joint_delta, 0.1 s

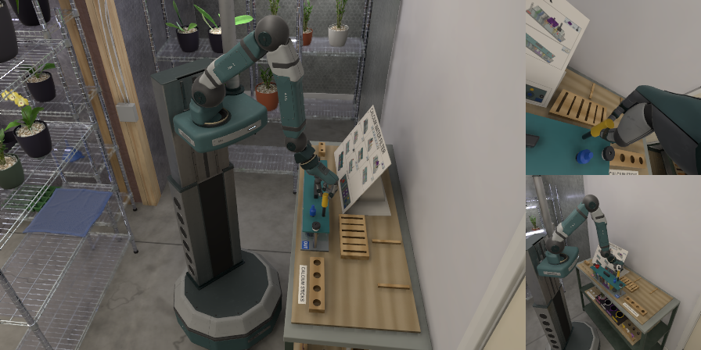R joints -25 40 133 -30 0, 451 203 224, 0 0 -100, 90 43 0, 8, tips 16 30 125, 16 61 126, 6 45 64. Torso joints 880. Base. Camera 1231 -624 1236, -63 45 -63, 60 80 -3

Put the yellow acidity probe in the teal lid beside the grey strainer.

R500499500500500492t501509498i502491498m500500500
